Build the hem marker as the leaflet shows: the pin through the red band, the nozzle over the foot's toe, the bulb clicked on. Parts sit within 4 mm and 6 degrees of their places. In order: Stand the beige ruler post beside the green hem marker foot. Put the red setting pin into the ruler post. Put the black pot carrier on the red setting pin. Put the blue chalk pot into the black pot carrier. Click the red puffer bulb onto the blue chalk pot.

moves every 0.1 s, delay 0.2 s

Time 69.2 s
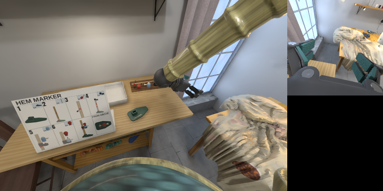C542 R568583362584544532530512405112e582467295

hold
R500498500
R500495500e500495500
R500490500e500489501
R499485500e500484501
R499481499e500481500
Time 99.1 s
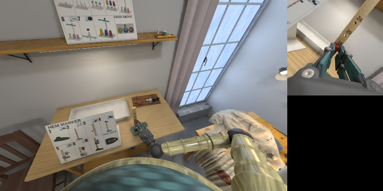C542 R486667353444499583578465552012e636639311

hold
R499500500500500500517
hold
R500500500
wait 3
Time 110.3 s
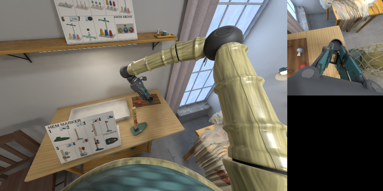C542 R501622383556582489481500402020e571525349

R487486484500478500500e498485493
R487485484500478500500e499485492
R487485484500479500500e500485492
R487485483499479501500e501486492
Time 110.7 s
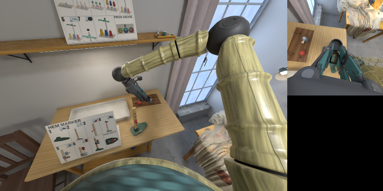C542 R495616376557582509515500401020e569519346

R488485484499480500500e503486492
R490488486500482500500e503489493
R492491489500485500500e503491495
R494497492500490500500e501496498
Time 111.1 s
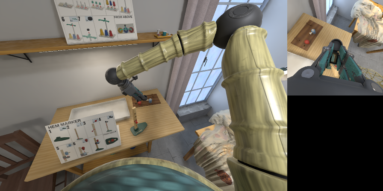C542 R490610369551582525545499411020e569512343

R497503496500495500500
R499506498500498500500
R499505500500499500500
R499504500
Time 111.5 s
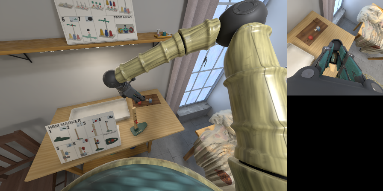C542 R488609366547582532557500418020e570510341

hold
hold
hold
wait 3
R498501496
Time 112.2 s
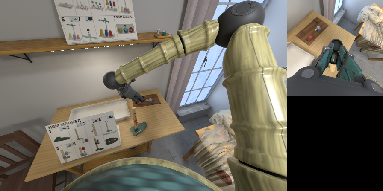C542 R488611366547582532557500418020e569511342

R495502492
R491503487501500501500e493502502
R489504484
R491505486500500501500
R493505490
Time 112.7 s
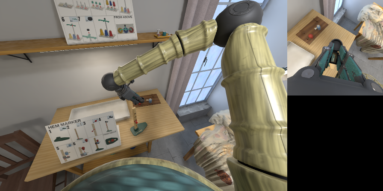C542 R486612363547582533557501418020e567511342

R496506495
R499506498
R500506499
R500506498
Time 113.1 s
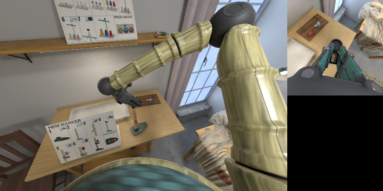C542 R483614358546582533557501418020e564511343

R500506499e501506503
R500505500
R500505500
R500504499
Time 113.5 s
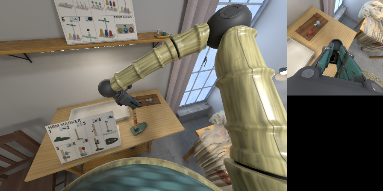C542 R483617358546582533557501418020e563513344

hold
hold
R500500500
hold
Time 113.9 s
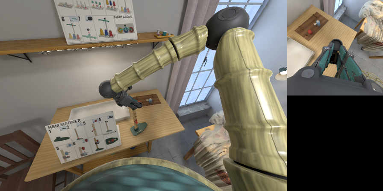C542 R483618357546582533557501418020e563513344

R500501500
R500506500
R499513500
R499522500e495513508
R500529500e494518510
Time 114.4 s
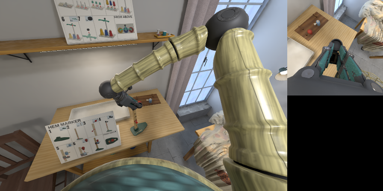C542 R483620358546582533557501418020e562515345

R500533500e492519510
R500534499e491519510
R500534499e492520510
R499533500e492520509
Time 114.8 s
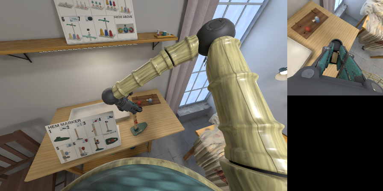C542 R483631358546582533557501418020e559521348

R500533499e492520508
R500530499e492518507
R500523500e495515506
R499515500
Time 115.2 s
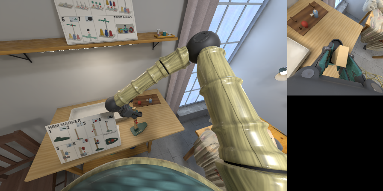C542 R483646357546582533557501418020e555530352

R500509499
R500504499
hold
R500502500
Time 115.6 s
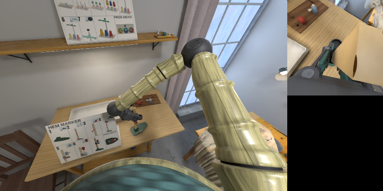C542 R483654357546582533557501418020e553535354

hold
hold
R500502500500499500517
hold
hold
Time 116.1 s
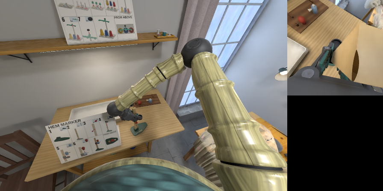C542 R483654358546582533557501418020e553535354

hold
hold
hold
hold
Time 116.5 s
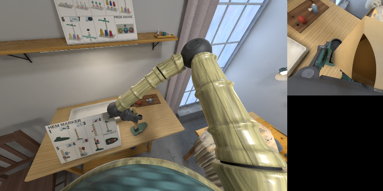C542 R483655357546582533557501418037e552535354

hold
R497493498
R492485494
R486475490e494487495
R481467487500501500500e494485494
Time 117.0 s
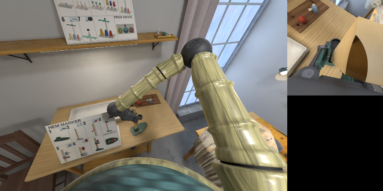C542 R482654357546582533557501418037e552534354

R478461486e491481492
R476461487500501500504e490480492
R474470494499502502500
R473481505499505503503
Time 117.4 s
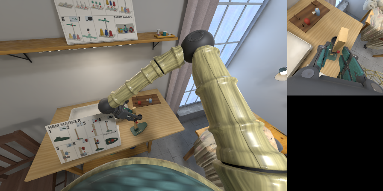C542 R475640352546583533557501418037e549527351

R478496523499508504500e494508503
R486508538499510506500e502518508
R500515546499510505500e511520509
R514517548500508504504e518518508
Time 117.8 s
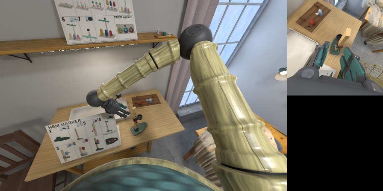C542 R463631356544585528549503413044e546527351

R524518547500507503500e524517507
R529518545500507502503e525516506
R530520544500507502500e524518506
R529521544500506502503e521519506
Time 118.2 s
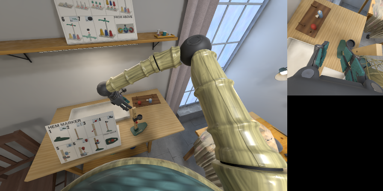C542 R469638377542588521537504407050e554535354

R527522544500507502500e517521506
R526524544500508501500e512523506
R524524545500509501500e507525506
R523524545499509502504e506524505
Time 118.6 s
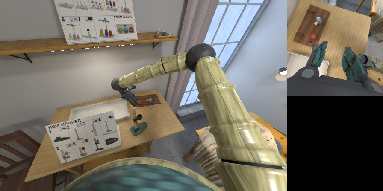C542 R479646394542589516528504404054e560542356

R525524544499509501500e505527505
R528523542500508500500e503527505
R530522542500508500500e502525504
R531522542500508500500e499525504
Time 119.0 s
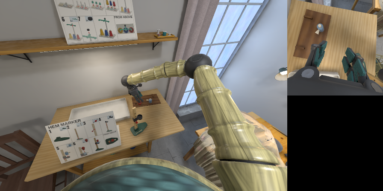C542 R491658415542590507513502401058e563556359

R530522540500508500500e498526503
R528523538500508500500e493530504
R524522534500507500500e492529502
R520521527500506500500
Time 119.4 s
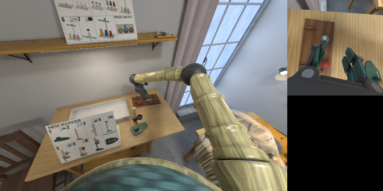C542 R502666432542591501502501400058e562565360

R515518516
R510515507501501500500
R505511502
R503508499
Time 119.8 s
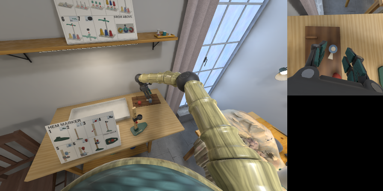C542 R511675443542591496492499400058e559576361

R502504499500500499500
R501502500
hold
hold
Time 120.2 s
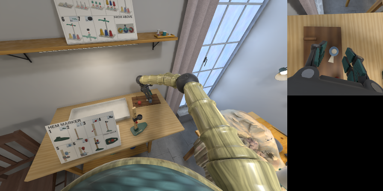C542 R513679444542591496492500400058e559578361

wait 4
R502504499
R505509499
R507515499e507510501
R509518499
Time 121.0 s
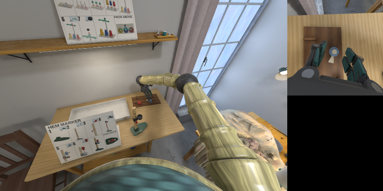C542 R513680444542591496492500400058e559578361

R509519499
R508517499
R505512499
R504507500
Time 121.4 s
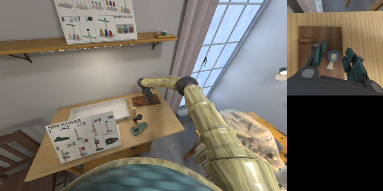C542 R516687443542591496492500400058e560583360

hold
hold
R500500500500499500460
R500500500500499500460
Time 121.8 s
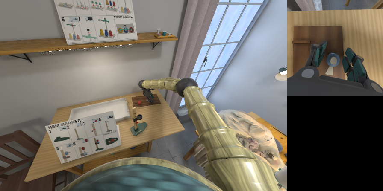C542 R518691443542591496492500400058e561585360

R500500499500500500460
R500499499500500500465
hold
hold
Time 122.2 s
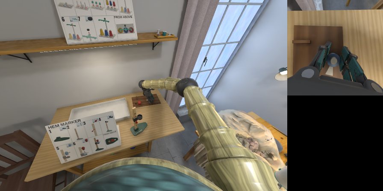C542 R518691443542591497493500400034e561585360

R499500500
hold
hold
R500494500
R500488500500501500500
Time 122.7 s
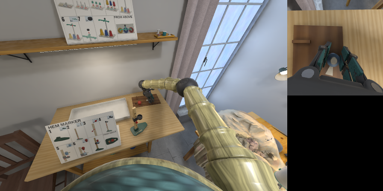C542 R518691443542591497493500400034e561585360

R499481497500503500500e508490499
R498477493500505500500
R496478487500510500500
R495483482500515500500
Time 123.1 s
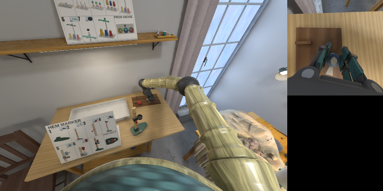C542 R518687443542591496491500400034e563582360

R494486479500518500500
R494487476500520501500
R493487475500520500500e511494499
R493486475499520500500
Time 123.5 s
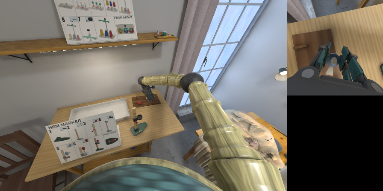C542 R516679436541591488471501404034e566576360

R493487475499520500500
R492486476500520501500
R492486475500519501500
R492486476499520501500e516493497
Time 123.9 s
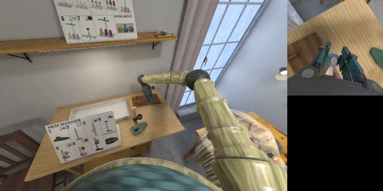C542 R513671423535591476441501419034e573569359

R492488476499520500500e516496497
R493489477499520500500
R492488477500520501500
R491488477500520501500
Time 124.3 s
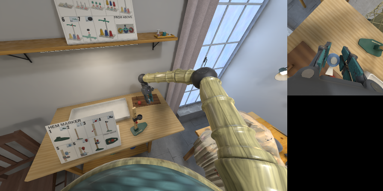C542 R511667414527591468423500436034e578568358

R492488478500520500500e517492495
R492489479499520500500e517495495
R492488479499520501500e519493494
R491487479500520501500e518491494
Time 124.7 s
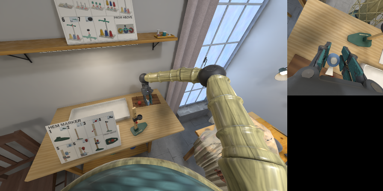C542 R507662405517591462408501462034e585563357

R491486479500520500500e518489493
R491486478499519500500e518491493
R491485479500519501500
R491485479500520501500
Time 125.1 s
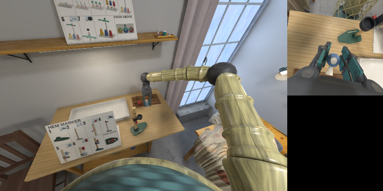C542 R504656395505591458400501490034e593559354

R491484478500520501500
R491485478500519501500
R491486478499519501500e518489490
R491487479499520501500e517489490
